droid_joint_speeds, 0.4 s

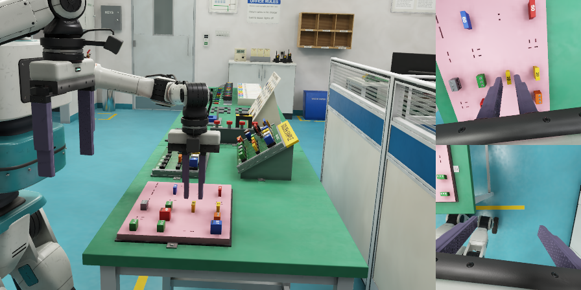R joints 111 66 -82 117 -70 110 -126, 360 -301 1061, 0 0 -100, 0 -100 0, 128. L joints 76 27 -77 92 78 -97 -19, 483 112 866, 0 0 -100, 99 15 0, 25. Torso joints 334. Base. Camera 753 -1013 1280, -18 96 -24, 98 19 3

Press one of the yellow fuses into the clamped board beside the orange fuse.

[0.00, 0.00, 0.00, 0.00, 0.00, 0.00, 0.00, 0.00, -0.10, 0.00, -0.05, -0.03, -0.09, 0.10, -0.02, 0.86, 0.000, 0.000, 0.000, 0.000]
